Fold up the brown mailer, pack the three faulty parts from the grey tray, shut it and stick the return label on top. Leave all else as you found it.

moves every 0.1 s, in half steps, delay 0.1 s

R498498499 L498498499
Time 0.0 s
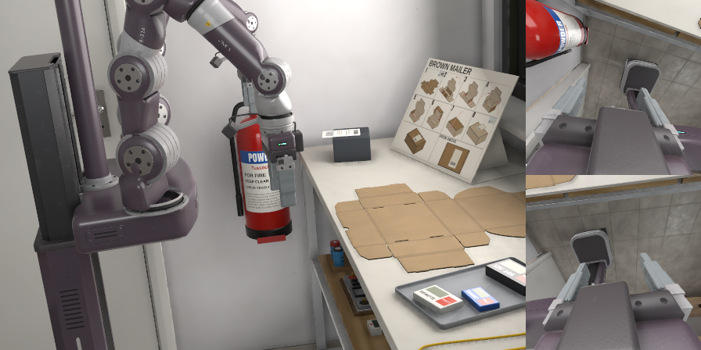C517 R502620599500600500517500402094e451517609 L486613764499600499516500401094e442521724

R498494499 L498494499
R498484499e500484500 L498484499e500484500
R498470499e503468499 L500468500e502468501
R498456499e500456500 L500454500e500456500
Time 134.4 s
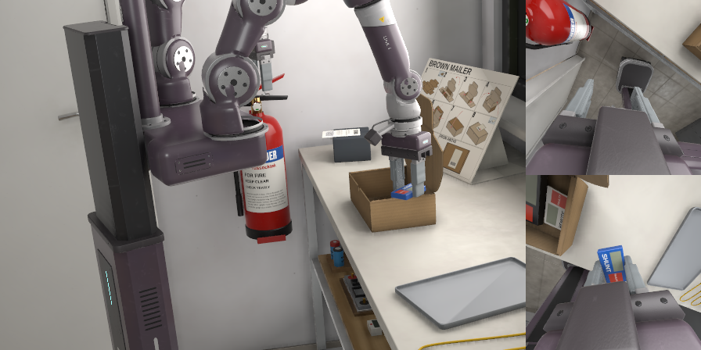C517 R567637637501600499565499424039e537516630 L494599765500600500542500409070e460493727

R489500635503560499500
R491500636503558499500
R491498636502550501500
R491498636504540502500
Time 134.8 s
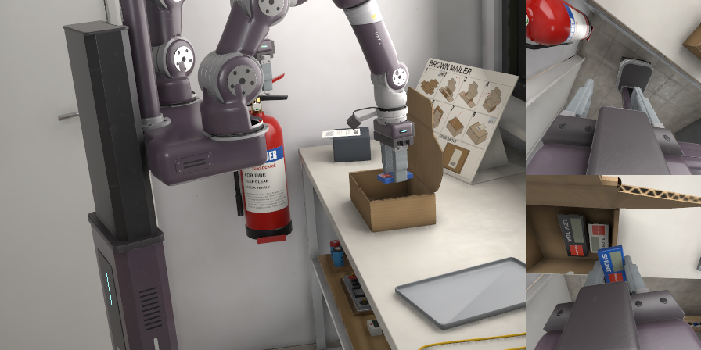C517 R565637664501600499528499404039e534519648 L494599765500600500542500409070e460493727

R491500636503524499500
R494508631
R502532613
R511552590
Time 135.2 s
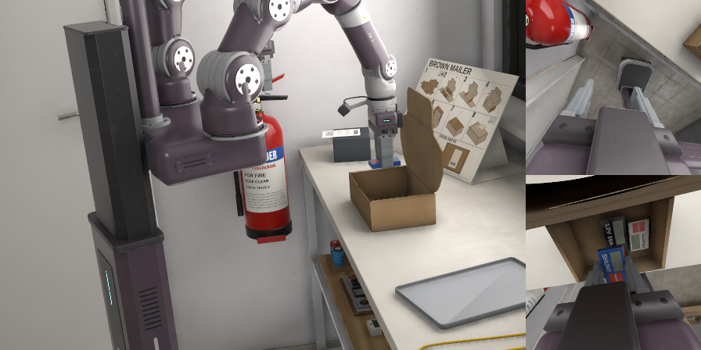C517 R563638692500600499509499400039e531526663 L494599765500600500542500409070e460493727

R508540551
R503516517
hold
R499498497502500501500
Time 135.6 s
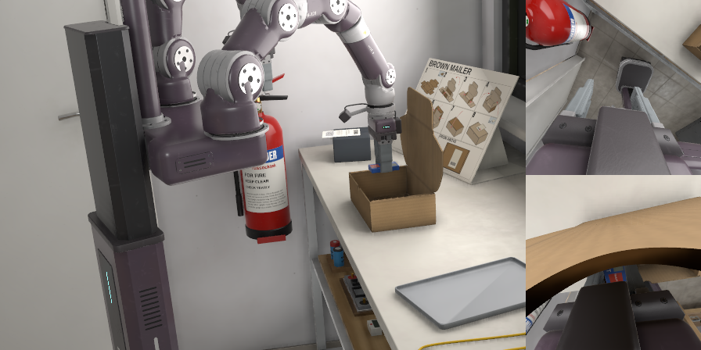C517 R565645705500600499509499400039e532536670 L494599765500600500542500409070e460493727

hold
hold
hold
hold
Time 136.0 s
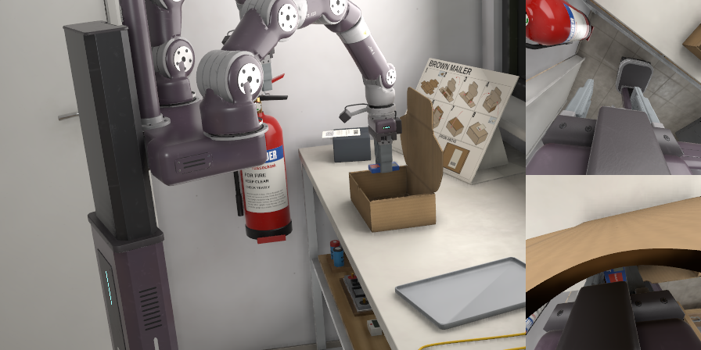C517 R565645704500600500509500400039e532536670 L494599765500600500542500409070e460493727

R497496496
hold
R499496497
hold
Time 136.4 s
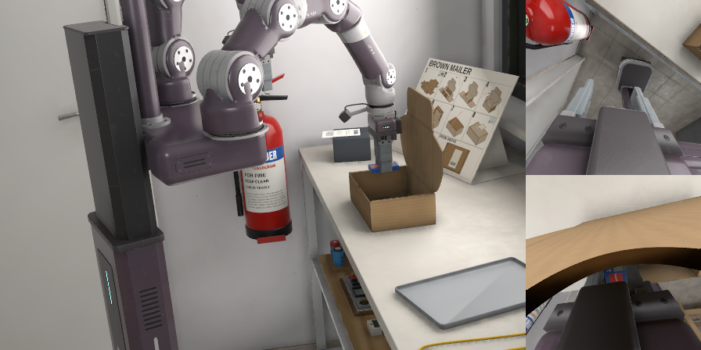C517 R564645704500600500509500400039e532536670 L494599765500600500542500409070e460493727

hold
hold
R499528497
R499556497
R499572497
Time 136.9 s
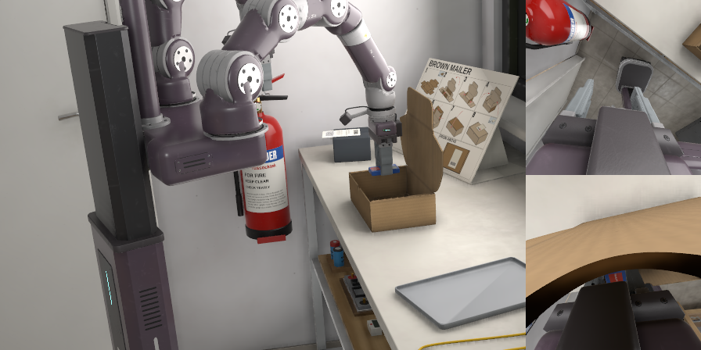C517 R564649704499600500509500400039e532538670 L494599765500600500542500409070e460493727

R501570498
R499558497
R499540497
R498524499
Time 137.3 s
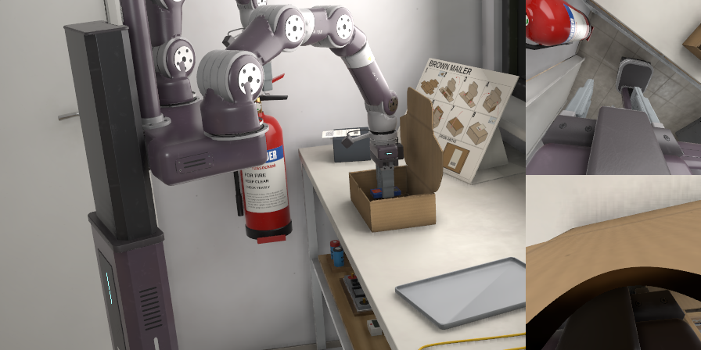C517 R565663704499600500509500400039e535550673 L494599765500600500542500409070e460493727

R498514499
R499506497
R499502497500500500510
R499502497500500500508
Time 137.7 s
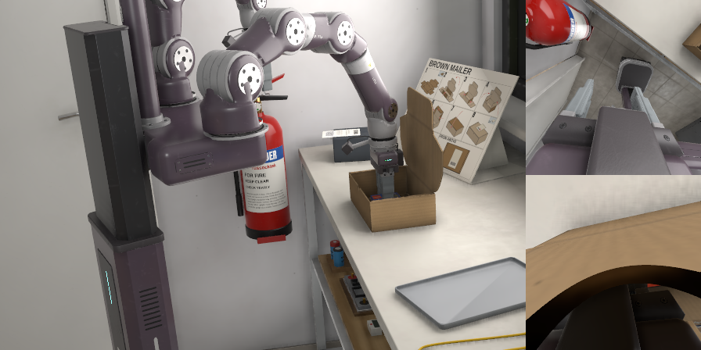C517 R565666704500600500509500400040e535553673 L494599765500600500542500409070e460493727

hold
hold
R498492499
R498468499
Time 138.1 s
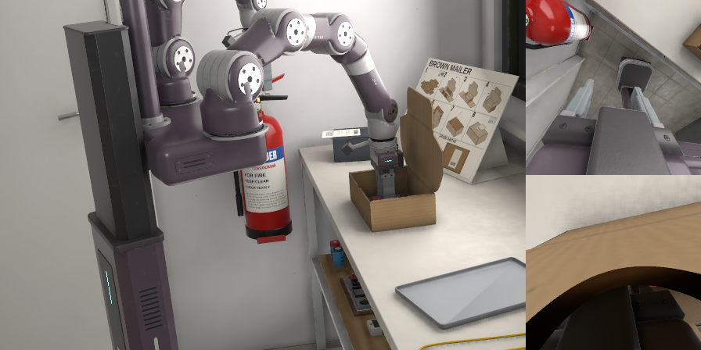C517 R565666704500600500509500400047e535554673 L494599765500600500542500409070e460493727

R499438497
R496404496
R491382491
R494376472501496498500
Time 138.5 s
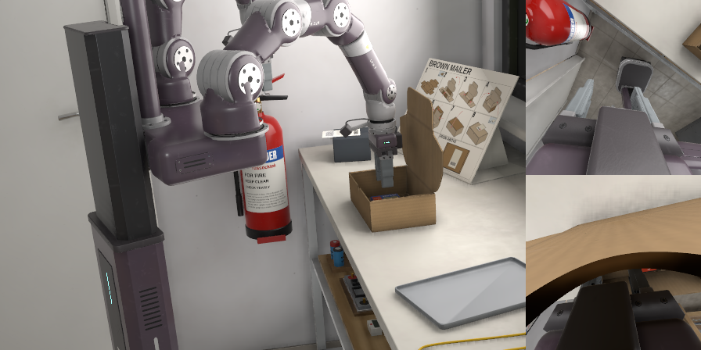C517 R564651704500600500509500400047e534543672 L494599765500600500542500409070e460493727

R498384445500492496500
R505396422502484492500
R510406407502476487500
R510414398501472485500
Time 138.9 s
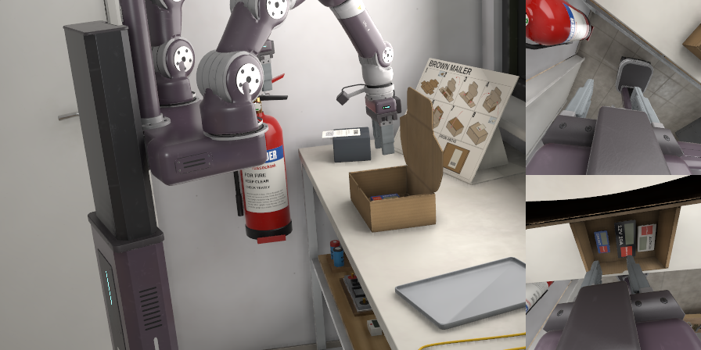C517 R565628693505600503518502402047e528521662 L494599765500600500542499409070e460493727

R511416396502472483500
R511418396503470484500
R510424402503472484500
R507452436501482489500
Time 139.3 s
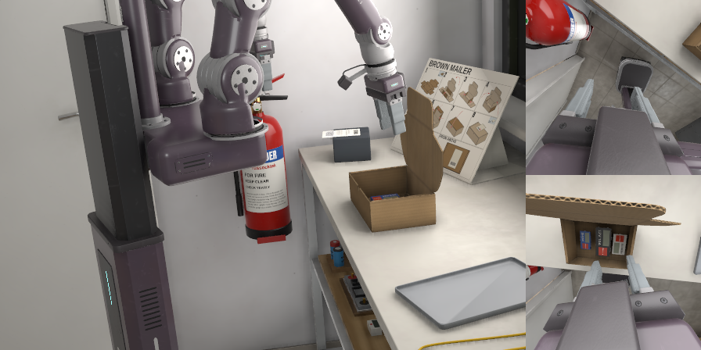C517 R567611672516598508538502408047e520504644 L494599765500600500542500409070e460493727

R502482474
hold
hold
hold
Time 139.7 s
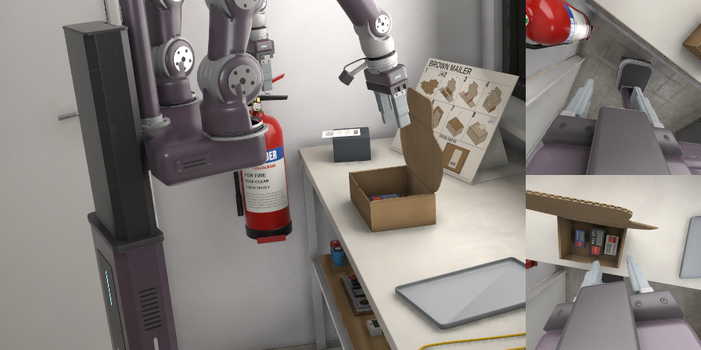C517 R568607667519598509543500410047e516499638 L494599765500600500542500409070e460493727

hold
B500502496
B500507484
R498498499 B501515466
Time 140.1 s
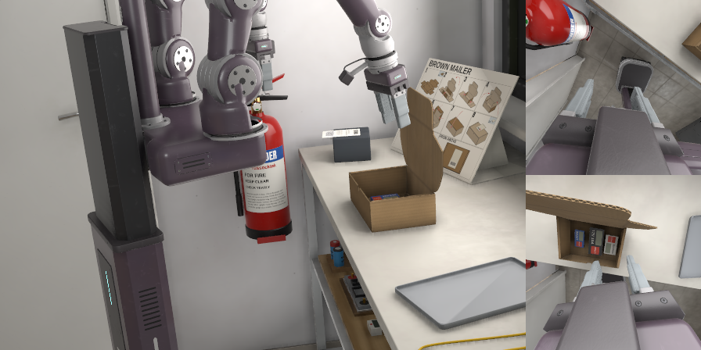C517 R568607666519598509542500409047e516499638 L494599765500600500542500409070e460493727

B502522450
B503527438
B503529433
B503528434
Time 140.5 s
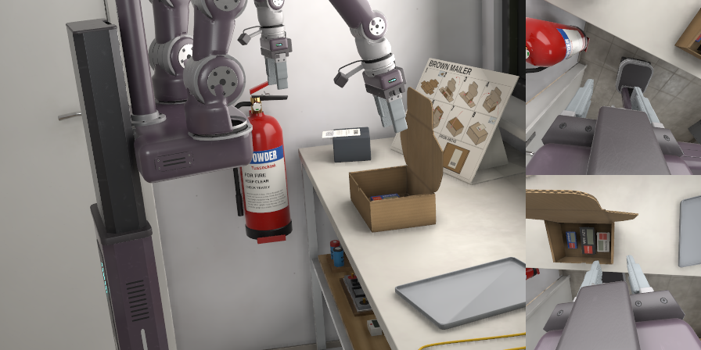C517 R565607656520598506528500404047e510499637 L507599765500600500527500404070e467493733

B503525440
B502520452
B501514468
B500506486
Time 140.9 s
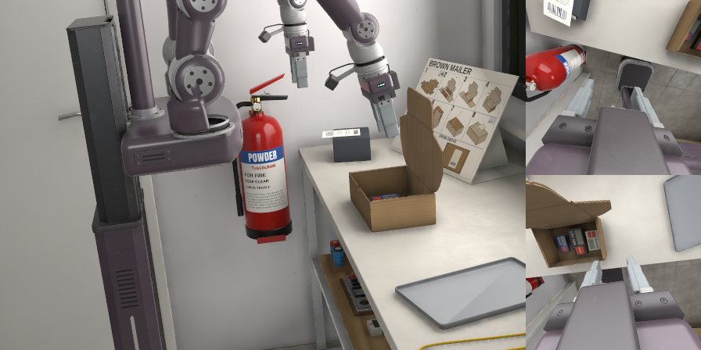C517 R561607647521598503512500401047e503499637 L521599764500600500511500401070e477493738

hold
hold
hold
hold
